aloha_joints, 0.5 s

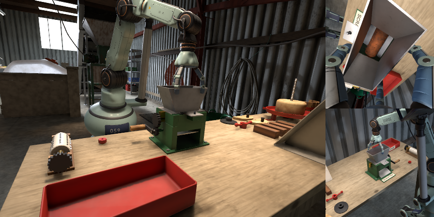R joints -23 10 92 -5 67 25, 435 175 240, 1 0 -100, 100 0 1, 128, tips 0 -73 146, 62 36 147, -61 36 147. Torso joints 158. Base. Camera 996 -246 314, -85 48 -22, 49 87 5
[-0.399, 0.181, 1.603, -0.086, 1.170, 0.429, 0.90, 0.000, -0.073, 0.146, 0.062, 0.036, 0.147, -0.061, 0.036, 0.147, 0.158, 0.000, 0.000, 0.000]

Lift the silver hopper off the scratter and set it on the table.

[-0.399, 0.181, 1.602, -0.085, 1.172, 0.429, 0.81, 0.000, -0.067, 0.148, 0.053, 0.031, 0.148, -0.049, 0.028, 0.147, 0.158, 0.000, 0.000, 0.000]
